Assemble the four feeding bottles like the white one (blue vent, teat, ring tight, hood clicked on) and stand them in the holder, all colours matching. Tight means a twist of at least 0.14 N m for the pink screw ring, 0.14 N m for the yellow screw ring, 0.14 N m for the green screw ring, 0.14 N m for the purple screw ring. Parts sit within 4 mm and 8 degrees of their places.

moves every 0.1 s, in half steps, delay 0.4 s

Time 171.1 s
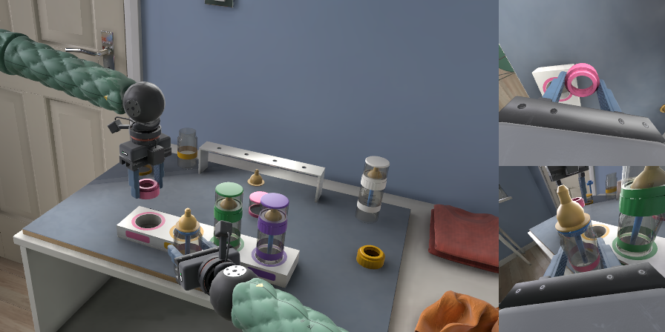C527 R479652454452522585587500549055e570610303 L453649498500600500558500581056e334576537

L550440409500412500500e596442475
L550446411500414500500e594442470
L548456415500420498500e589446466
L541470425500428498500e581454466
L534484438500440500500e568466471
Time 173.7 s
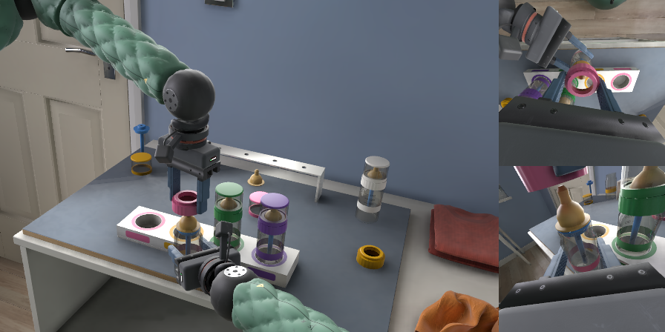C527 R480652454452522585587500549055e570609304 L481627451500600500418500557056e381546524

L498540500
L498526500
L498512500
L498504500
hold
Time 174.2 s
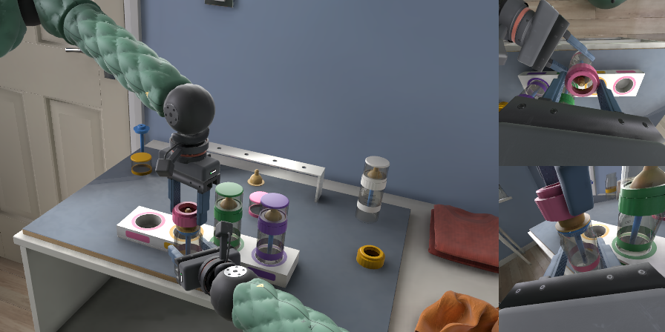C527 R480652454452522585587500549055e570609303 L481634452500600500418500557056e383549525

hold
L498500502500482500500e506498496
L498500502500462500500
L496500502500452500500
L494500500500452500500
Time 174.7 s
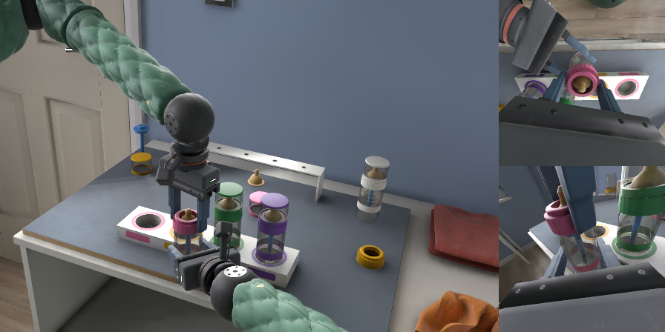C527 R480652454452522585587500549055e570609303 L481638452500600500418500557056e384551526

L494500498500452500500
L496502498500452500500e509488493
L498502498500452500500
L498502500500450502500
L498502502500452502500
